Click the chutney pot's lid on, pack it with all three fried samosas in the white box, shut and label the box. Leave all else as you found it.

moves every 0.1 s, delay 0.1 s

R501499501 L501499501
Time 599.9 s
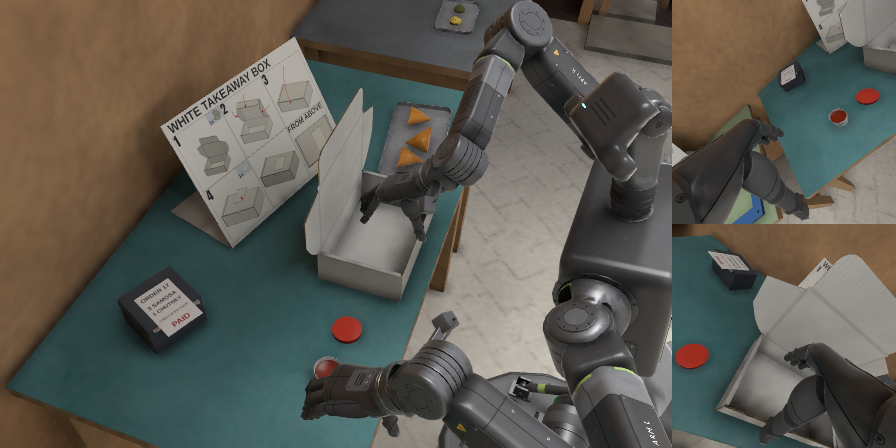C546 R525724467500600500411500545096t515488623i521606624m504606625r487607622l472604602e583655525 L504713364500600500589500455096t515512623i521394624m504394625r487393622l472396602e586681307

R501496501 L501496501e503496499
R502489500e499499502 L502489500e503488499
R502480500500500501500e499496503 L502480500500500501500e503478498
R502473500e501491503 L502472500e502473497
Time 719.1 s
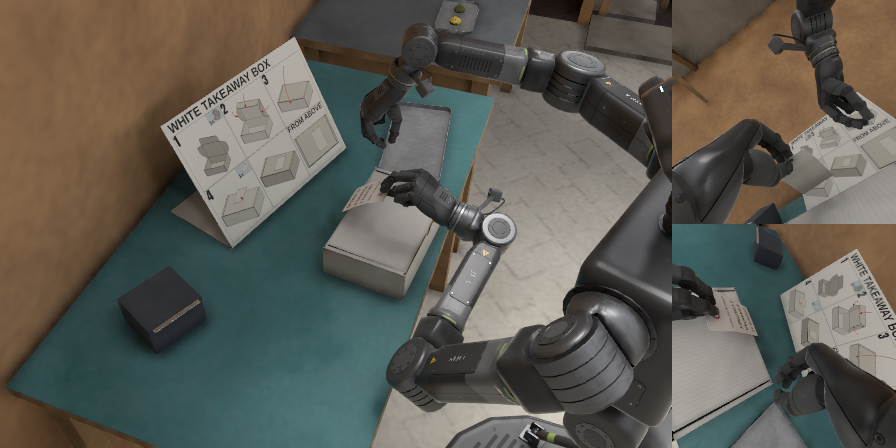C546 R525719527522598504404522485006t515536624i523557625m506558625r490540566l478539560e612676516 L527718489419542541538591480000t515457624i523446625m506447625r490457556l478458551e536736397

L512500511e507494517
L506500505e500493511
L504499503500499500500e499493509
Le500495506
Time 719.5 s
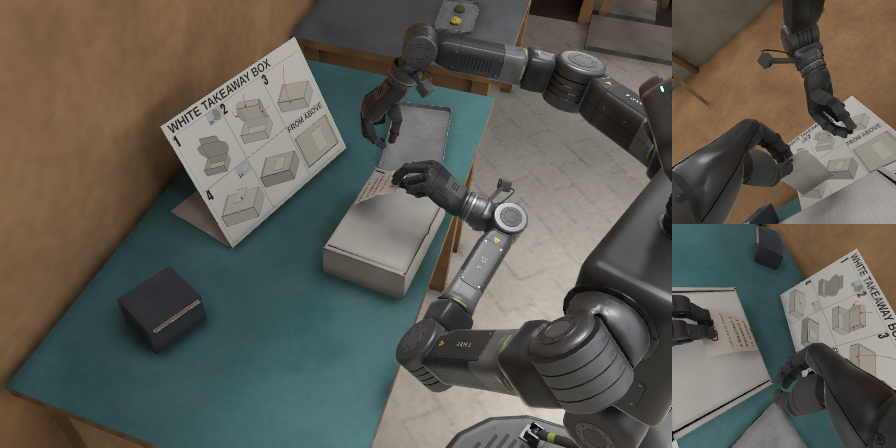C546 R525719527522597504404522485006t515536624i523557625m506558625r490540566l478539560e612676516 L530718493419542540538591481000t515457624i523446625m506447625r490457556l478458551e538734402

L502499500t500490496i499506498
hold
hold
hold
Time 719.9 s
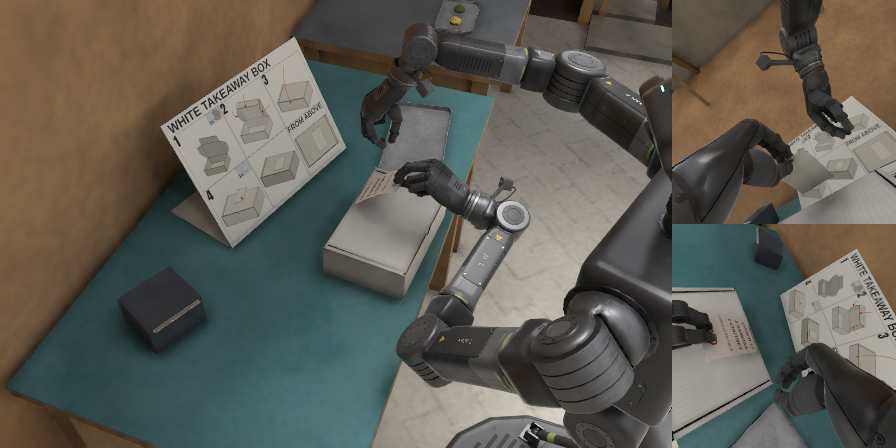C546 R525719527522598504404522485006t515536624i523557625m506558625r490540566l478539560e612676516 L531718493418542539538591481000t514458624i523446625m506447625r490457556l478458551e538733403

hold
hold
R500498497 L499499497
hold
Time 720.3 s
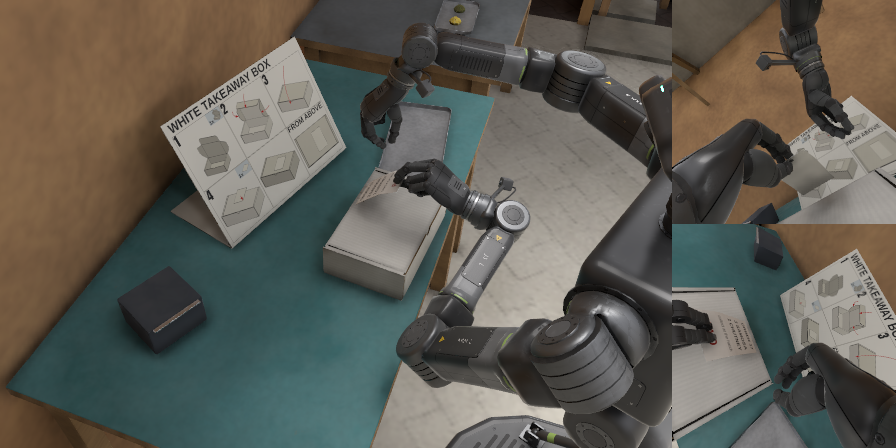C546 R525719527522598504404522485006t515536624i523557625m506558625r490540566l478539560e612676516 L531718493418542539538591481000t514458624i523447625m506447625r490457556l478458551e538733403

hold
hold
hold
L502504499501500500500e499499501
R500499497 L503509498e498498502
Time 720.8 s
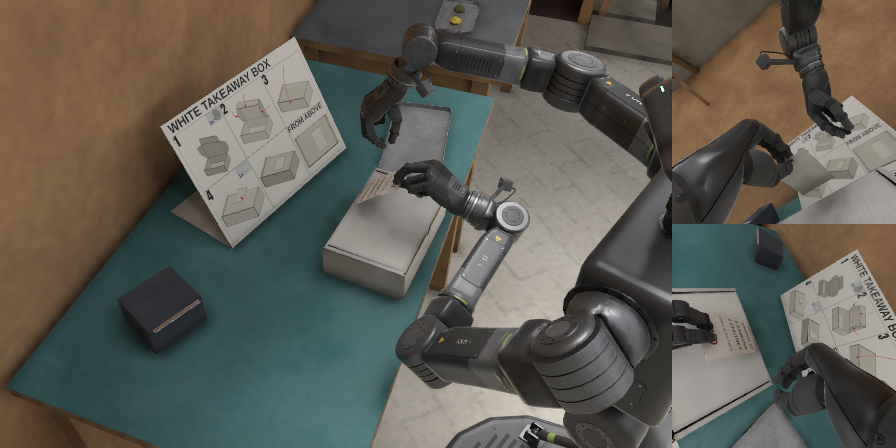C546 R525719526522598504404522485006t515536624i523557625m506558625r490540566l478539560e612676516 L531718493418542539538591481000t514458624i523447625m506447625r490457556l478458551e538734402

R499502490 L504513498e498498502
R498506481 L503513497e499499501
R498510473 L504512497e501501500
R498512468 L505511496e503503499
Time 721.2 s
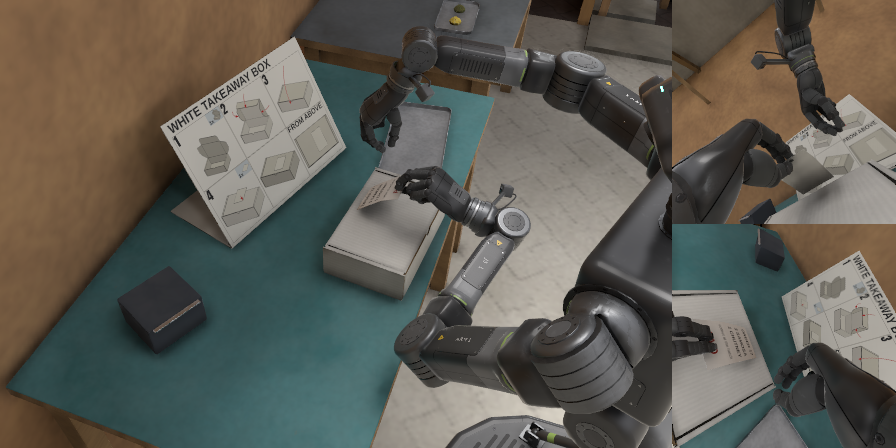C546 R524720523522598504404522485006t515536624i523557625m506558625r490540566l478539560e612677516 L532723492418542540538591482000t514458624i523447625m506447625r490457556l478458551e537733403

R497512465 L507511495e505504498
R497512466 L508511495500500499500
R497513467 L507511496499500498500
R498514470 L506511496498500495500
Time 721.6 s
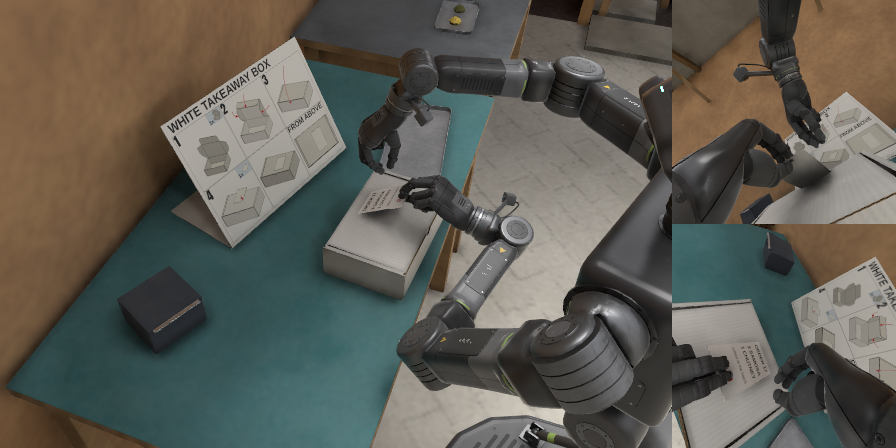C546 R523725511522598504404522485006t515536624i523557625m506558625r490540566l478539560e613679516 L534728491418542540538591482000t514458624i523447625m506447625r490457556l478458551e538734402

R500512475 L505511496497500492500
R501511482 L505510497496500490500
R502511485 L504508497496500491500e502501501
R503512487 L503506498497500493500e499498503
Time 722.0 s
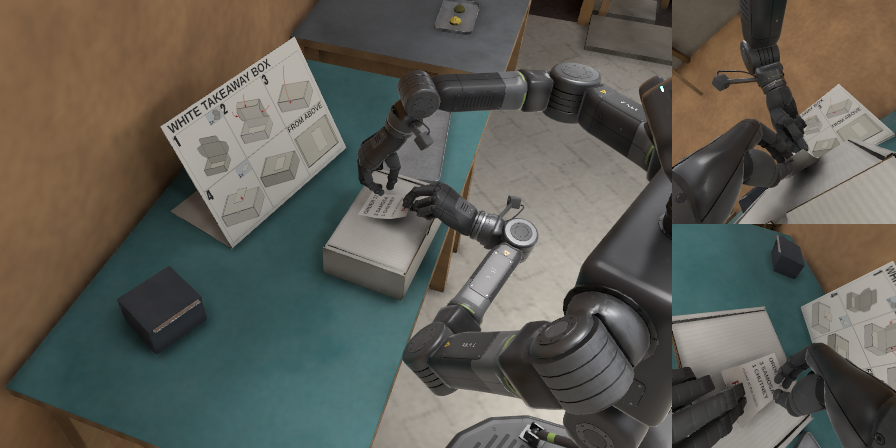C546 R523731501522597504404522485006t515536624i523557625m506558625r490540566l478539560e612682515 L537733490423551538546586478000t514458624i523447625m506447625r490457556l478458551e541737401

R504512487 L502503498498500496500
R503510489500500499500
R502505493
R501501496
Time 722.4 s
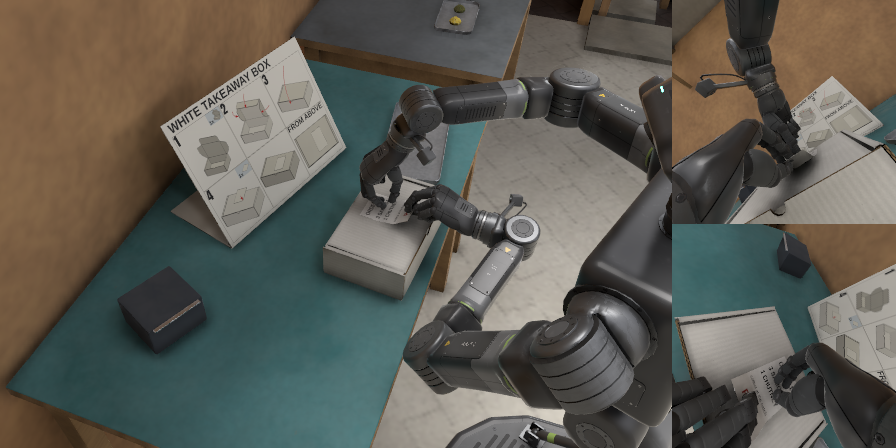C546 R524736497522597504404523485006t515536624i523557625m506558625r490540566l478539560e613685515 L538735490426557536552582475000t514458624i523447625m506447625r490457556l478458551e541736401

hold
hold
hold
R500500499
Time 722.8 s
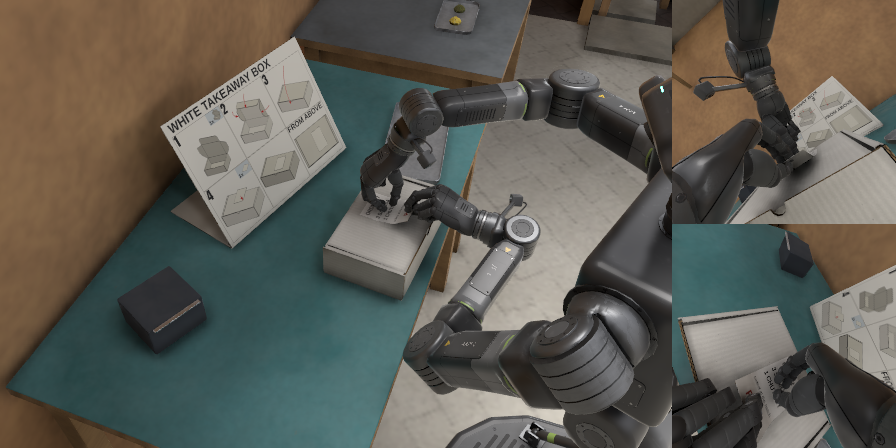C546 R524736496523597504404523485006t515536624i523557625m506558625r490540566l478539560e613685515 L538735490426557536552582475000t514458624i523447625m506447625r490457556l478458551e541736401

R501503499
R501505499
R502506499
R502507499
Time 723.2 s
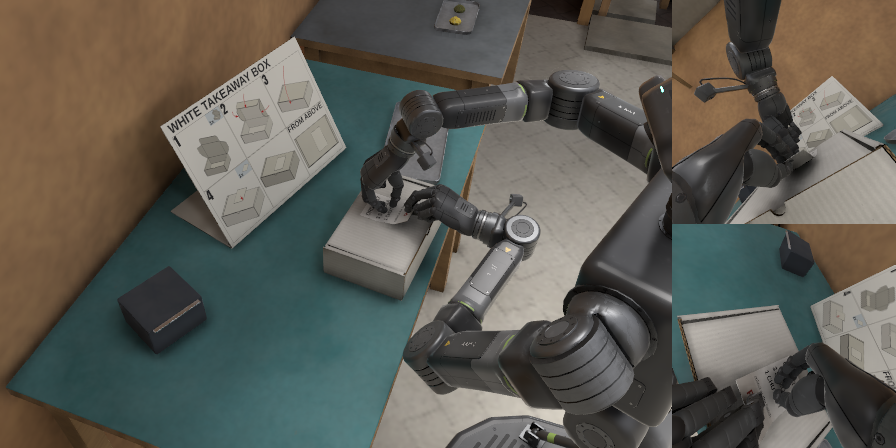C546 R525738496523597504404523485006t515536624i523556625m506558625r490540566l478539560e613686515 L538735490426557536552582475000t514458624i523447625m506447625r490457556l478458551e541736401

R502507499
R503507500i501503501
R503508500 L500498499
Ri501505502
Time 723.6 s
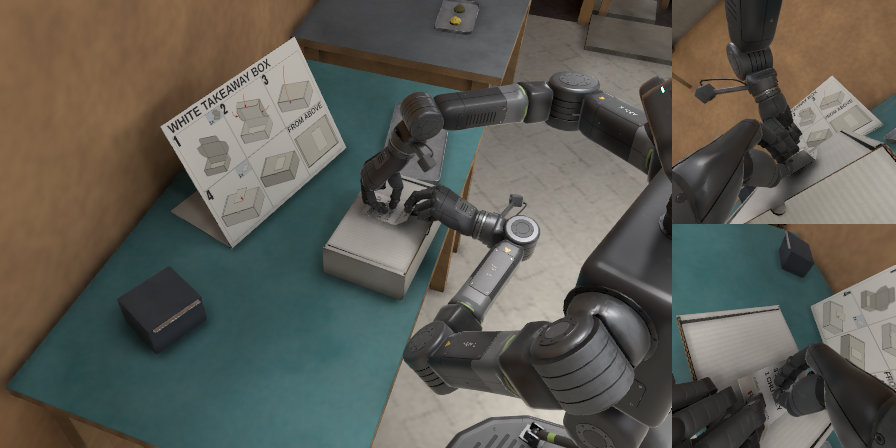C546 R524738496522598503404522485004t515536624i523554624m506556625r490540566l478539560e613687515 L537735490426557536552582475000t514458624i523447625m506446625r490457556l478458551e541736401

Ri501506502
Ri502507502
Ri502508503m501503502
Ri502509503
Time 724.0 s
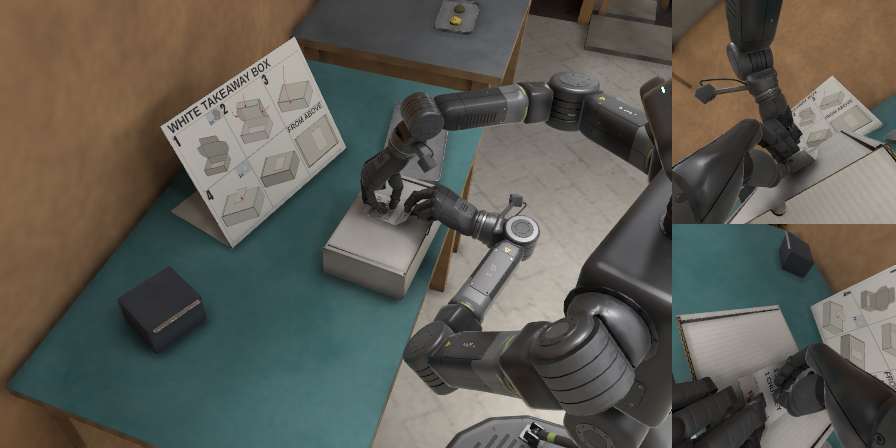C546 R524739496521598503404522485003t515536624i523554624m506556624r490540566l478539560e613687515 L537735490426557536552582475000t514458624i523447625m506446625r490457556l478458551e541736401

Ri502509504m501504502 Lt500492497i500503499m500503499
R504509500i502510504m500504502 Lt500497499i500501500m500501500
Ri502511504m500505502 Lt500501500i500499500m500499500
Ri502512503 Lt500501500
